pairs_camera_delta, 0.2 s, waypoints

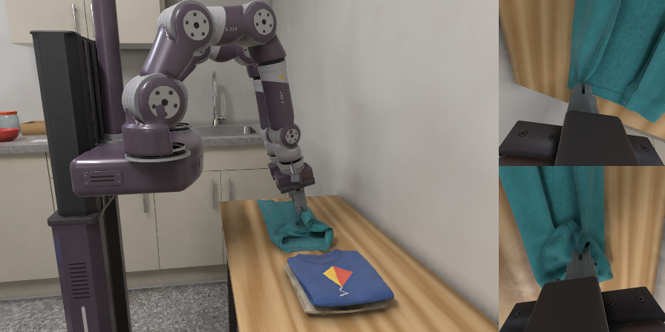R 144 119 980, 24 90 37, 95 -29 9, 3. L 149 91 1231, 34 89 30, -94 35 0, 2. Base. Camera 421, -1 -97 -23

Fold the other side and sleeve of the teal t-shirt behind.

R: position x=-15 y=+18 z=+2 rotation rx=+2.2 ry=+0.5 rz=-2.2 grip=-1 | L: position x=-8 y=+7 z=+1 rotation rx=+1.0 ry=+0.9 rz=-4.0 grip=-2 | base forward=+0 left=+0 turn_left=+0.0
